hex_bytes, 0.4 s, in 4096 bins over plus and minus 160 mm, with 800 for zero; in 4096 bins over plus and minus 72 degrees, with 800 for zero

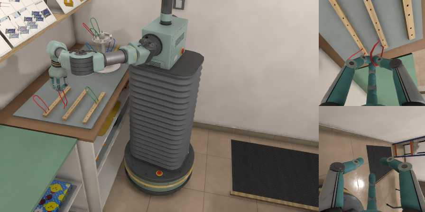R 320 1312 1777, 78 57 24, 55 -47 -69, 45, tips 0 -31 147, 27 15 146, -27 16 147. L -510 830 1228, -14 99 2, 98 14 -13, 0, tips 0 10 146, 7 -3 146, -5 -2 146. Base. Camera 1781, 3 60 80, 100 -5 0

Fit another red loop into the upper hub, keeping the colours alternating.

800800800800800800AE7800800800800800800800800800C959295A87D87DA551FFF80081C81B82B7F08217CC7E4827800800800
